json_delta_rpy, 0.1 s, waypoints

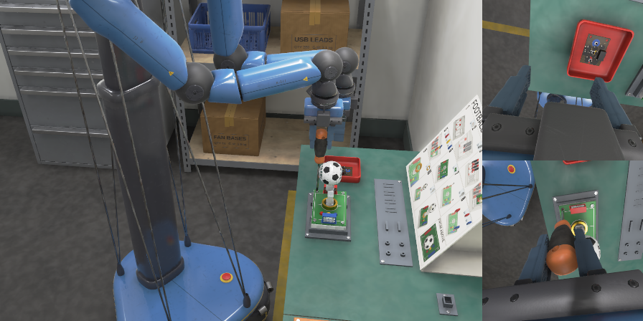R 419 210 204, -1 0 -100, 79 62 -1, 33. L 341 407 116, 1 0 -100, 59 -81 0, 84. Base. Camera 1123 -776 1045, -57 56 -60, 72 70 -3

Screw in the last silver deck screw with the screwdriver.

{"right": {"position": {"x": 1.3, "y": 0.8, "z": -0.3}, "rotation": {"roll": 0.0, "pitch": 0.0, "yaw": 7.0}, "grip": 0.00}, "left": {"position": {"x": 0.9, "y": 0.7, "z": -0.6}, "rotation": {"roll": -0.4, "pitch": 0.0, "yaw": 0.0}}, "base": {"forward": 0.0, "left": 0.1, "turn_left": 0.0}}
